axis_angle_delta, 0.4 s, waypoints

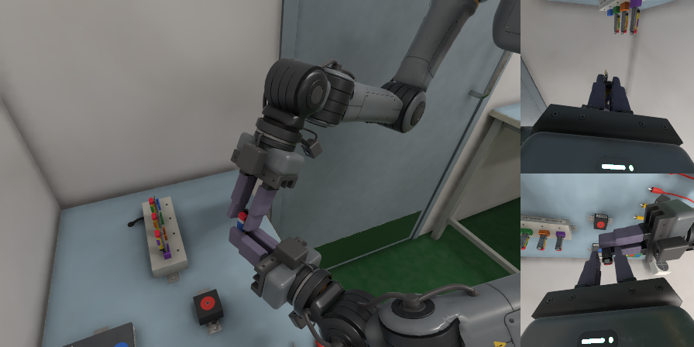R 638 -71 208, 46 17 -87, -32 95 1, 28. L 645 -68 173, 32 -95 -1, 93 32 18, 14. Base. Camera 767 232 547, -36 -71 -61, -90 44 2

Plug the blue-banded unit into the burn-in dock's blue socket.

right position: 0.7 0.3 0.2
left position: -0.1 0.1 0.0; rotation: -0.32 0.95 0.01 16.9; gripper: 0.9
base: 0.0 0.0 0.0
